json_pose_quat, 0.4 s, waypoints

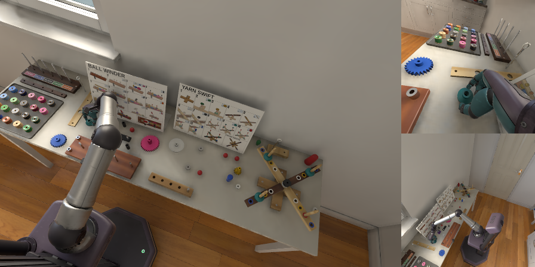R 551 319 15, -38 9 -92, 24 97 0, 25, tips 16 19 124, 15 74 125, 6 44 67, -10 41 60, -21 41 54. Base. Camera 117 -389 1058, 50 10 -86, 35 -93 10
{"arm": {"position": [0.551, 0.319, 0.015], "rotation": [0.198, -0.118, -0.973, -0.024], "gripper": 0.025, "thumb": [0.016, 0.019, 0.124], "index": [0.015, 0.074, 0.125], "middle": [0.006, 0.044, 0.067], "ring": [-0.010, 0.041, 0.060], "little": [-0.021, 0.041, 0.054]}, "base": [0.000, 0.000, 0.000]}

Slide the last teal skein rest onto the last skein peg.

{"arm": {"position": [0.551, 0.318, 0.046], "rotation": [0.199, -0.119, -0.973, -0.022], "gripper": 0.010, "thumb": [0.015, 0.024, 0.124], "index": [0.015, 0.068, 0.125], "ring": [-0.010, 0.042, 0.058]}}
